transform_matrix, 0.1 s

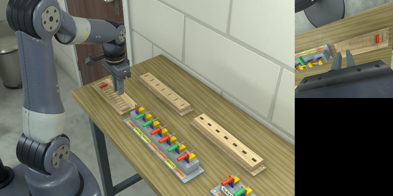R 404 140 86, -1 0 -100, 8 100 0, 17. Base. Camera -112 -703 827, 47 62 -62, 77 -63 -4
matrix: -0.997 0.082 -0.007 0.404 0.082 0.997 0.000 0.140 0.007 -0.001 -1.000 0.086; gripper: 0.017
base: 0.000 0.000 0.000

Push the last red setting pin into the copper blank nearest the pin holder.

matrix: -0.997 0.082 -0.006 0.411 0.082 0.997 0.007 0.195 0.006 0.006 -1.000 0.075
